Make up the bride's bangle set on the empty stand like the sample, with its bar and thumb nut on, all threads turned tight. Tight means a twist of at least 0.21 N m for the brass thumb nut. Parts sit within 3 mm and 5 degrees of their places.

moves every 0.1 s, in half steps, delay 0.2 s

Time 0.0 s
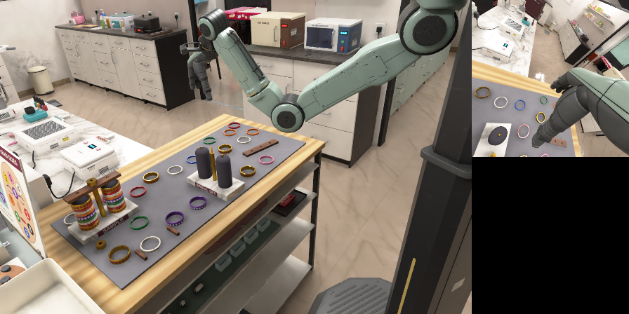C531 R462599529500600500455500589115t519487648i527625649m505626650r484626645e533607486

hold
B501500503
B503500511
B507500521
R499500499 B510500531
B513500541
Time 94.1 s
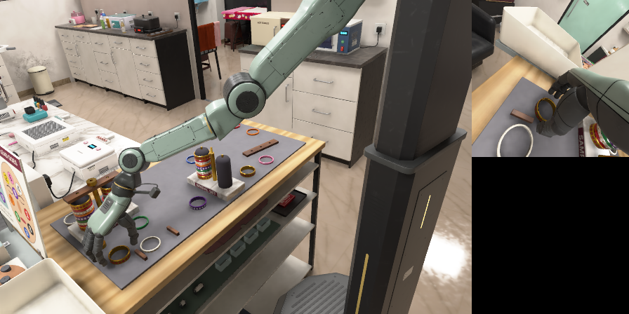C531 R404673417500600500429500430074t519510649i527603650m505603650r484603646e499579455

R500502500t500510500i500489500m500489500r500489500
Rt500509500i500495500m500494500r500495500
Rt500500499i500499499m500499499r500496500
Rt500505499i500498499
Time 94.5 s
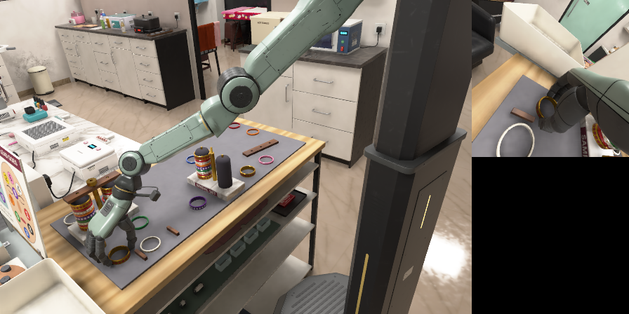C531 R404675417500600500429500430054t519518649i527592650m505591651r484590646e495575454

R500498500
R500496500t500507499i500496500m500497499r500498500
R500494500
R500488500
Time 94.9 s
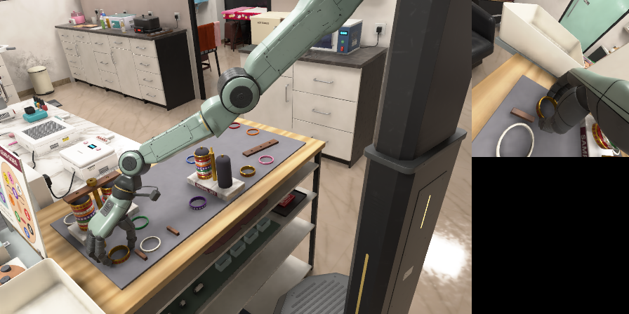C531 R404675417500600500429500430055t519518649i528592650m505592650r484587646e496575454

R503472500t501506500
R501456501
R510452510
R517454517
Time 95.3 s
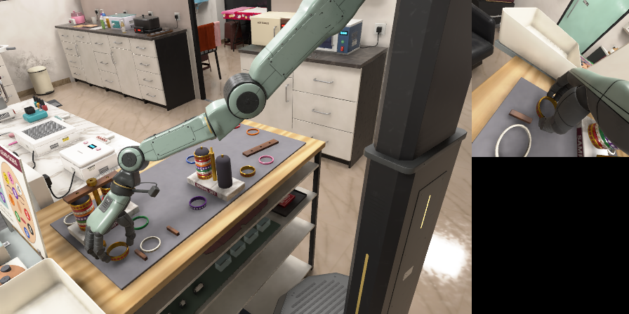C531 R404670417500600500429500430054t519519649i528592650m505592650r484586646e499579455

R523456522500498500500
R526456528
R536456537
R547456547
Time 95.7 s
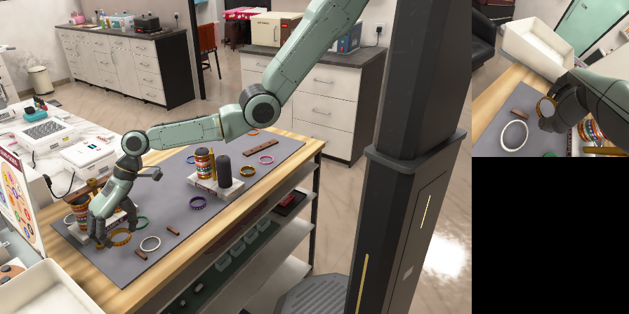C531 R408660421499600500429499429054t520519649i528592650m505592650r484586646e509588457

R557458556499498499500
R565458565500496497500
R570460569
R570464569501498499500
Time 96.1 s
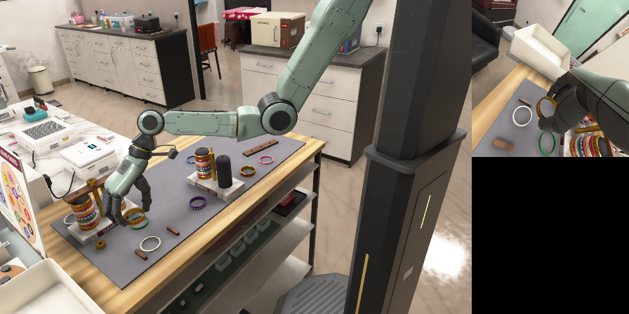C531 R419650432499600499430499429054t520519649i528592650m505592650r484586646e521596462

R571468570
R571470570500496497500
R571470570
R571470573
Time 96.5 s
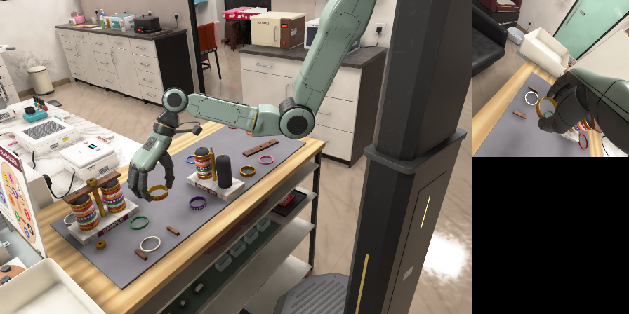C531 R434642447498600500431499428054t520519649i528592650m505592650r484586646e535603468

R570470572500498497500
R570470572
R571470573501496499500
R573472572
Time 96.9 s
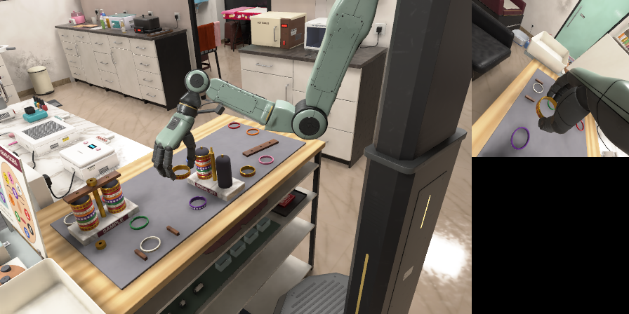C531 R450635463499600499432498426054t520519649i528592650m505592650r484586646e545606471

R573476572
R571480573500498497500
R568494570500496497500
R561510563
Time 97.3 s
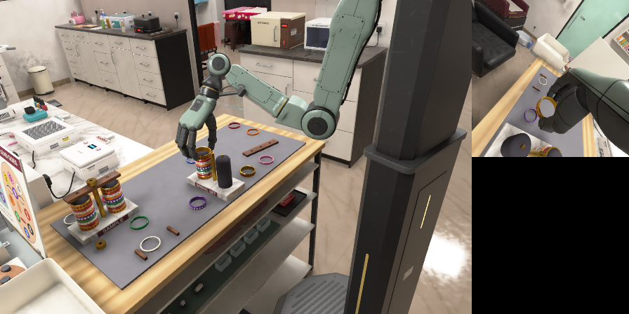C531 R466629478498600499433498425054t520519649i528592650m505592650r484586646e554608473

R544522544
R520526522
R506520508
R500510503501498499500
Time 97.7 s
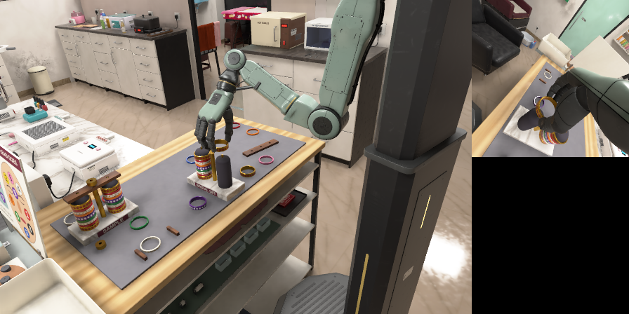C531 R477631490499600499434498425054t520519649i528592650m505592650r484586646e560609474

Rt499507499m501497500
hold
hold
R501504501500500497500
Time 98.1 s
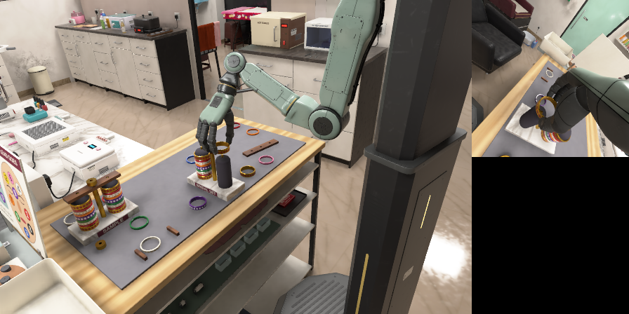C531 R478633490499600500435499424054t519519649i528592650m505592650r484586646e560609474

R501512501500500494500
R500526503500500494500
R500540503
R501548501499500499500t501506499
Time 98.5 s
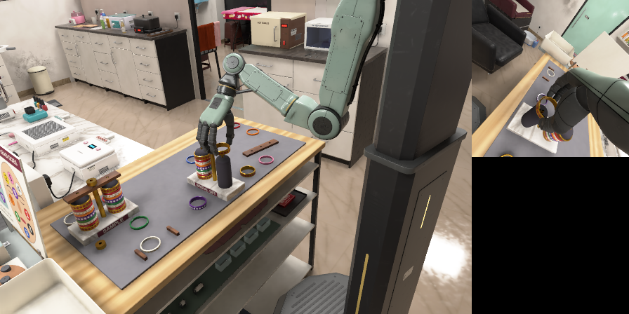C531 R478635490502600500435501424054t519519649i528592650m506592650r484586646e560609474

R503550500
R500560500
R500572500
R500578500
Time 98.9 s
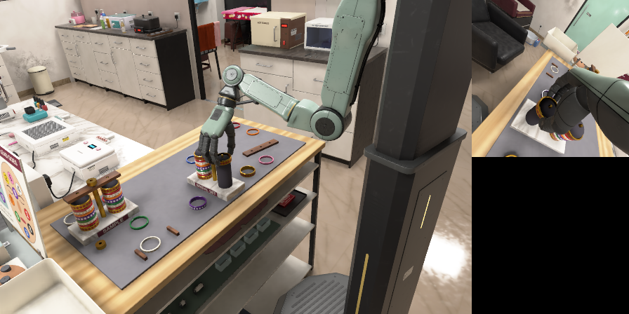C531 R478646491503600499435501424054t519519648i528592650m506592650r484586646e562609473

R500578500
R501562501
R501540501
R500518500
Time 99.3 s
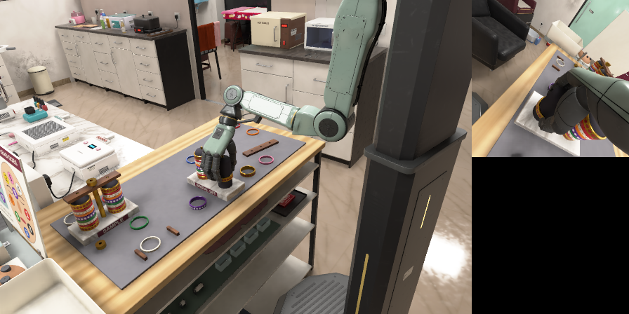C531 R478663491504600498435501424054t519519648i528592650m506592650r484586646e564609471

R503510500
hold
hold
R499500501t501506500
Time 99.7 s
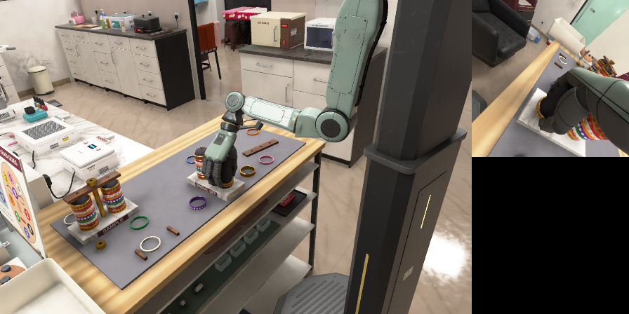C531 R478666490502600500435501424054t519519648i528592650m506592650r484586646e565609471

R499498501t501503500i500498500m500499500
Rt500499500i500501500m500501500
R497496503r500501500
R499494501t500499500i500501500m500501500
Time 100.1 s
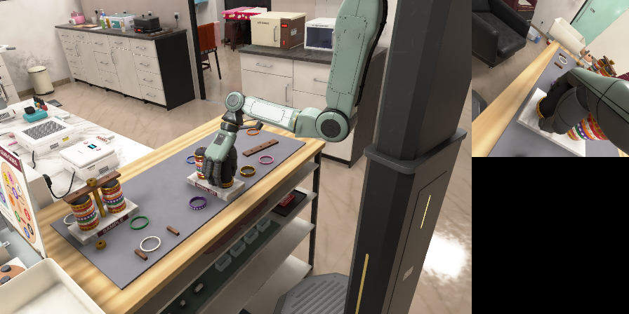C531 R478666490502600500435501424055t519518648i528592650m506592650r484586646e565609471

R499488501t500499500i500501500m500501500r500502500
R499470501t500498500i500502500m500502500r500503500
R499448501t500495500i500506500m500506500r500507500
R500422500t500492500i500509500m500509500r500513500
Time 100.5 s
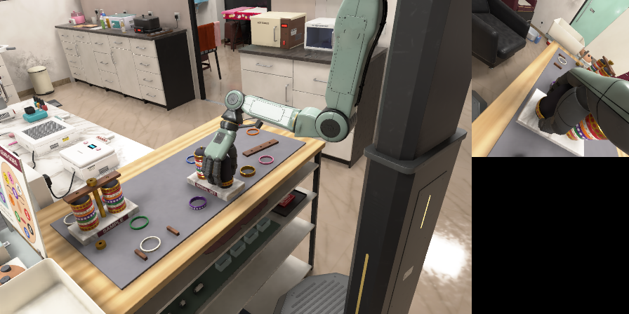C531 R478664491503600500435501424058t519517648i528593650m506594650r484587646e565609471

R500402500500502500500t500492500i499509500m500509499r500515500
R502398504500508500500t500495500
R502400510499516499500
R499408524499524499500
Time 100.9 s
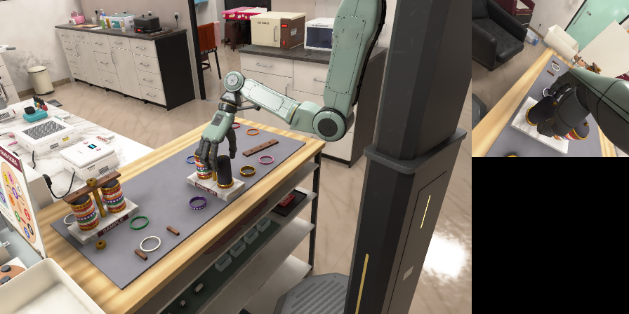C531 R478646491502600500434501425075t519509648i527603650m505603650r484602646e563609472

R501418540499530499500
R503438555499532499500
R503456566500532500500
R504472581500532500500
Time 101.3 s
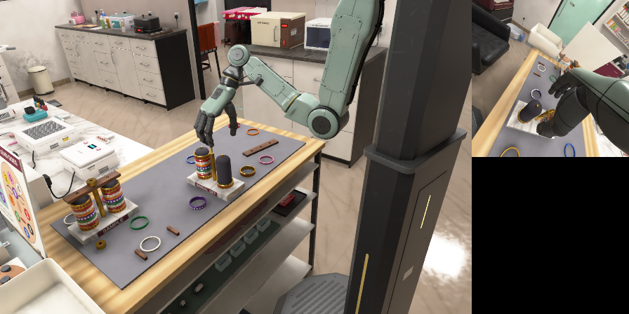C531 R478627497502600498421501439077t519508648i527604650m505604650r484605646e560609475

R504486592500532500500
R504500600501532499500
R504512606501532499500
R504520606503534500500
